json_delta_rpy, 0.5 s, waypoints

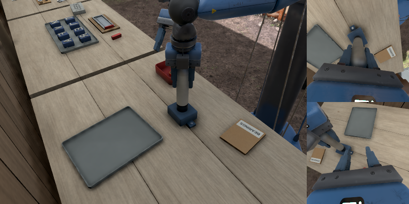R 476 -285 190, 69 12 -71, 17 -99 0, 47. L 540 -166 145, 0 0 -100, -54 84 0, 38. Base. Camera 1015 162 591, -53 -52 -67, -65 76 -7

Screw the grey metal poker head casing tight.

{"right": {"position": {"x": -1.1, "y": 0.0, "z": 0.8}, "rotation": {"roll": 0.1, "pitch": 0.1, "yaw": 0.0}}, "left": {"position": {"x": -2.0, "y": -0.3, "z": -0.4}, "rotation": {"roll": -0.5, "pitch": 0.1, "yaw": -64.2}, "grip": 0.29}, "base": {"forward": -0.3, "left": 0.0, "turn_left": 0.0}}
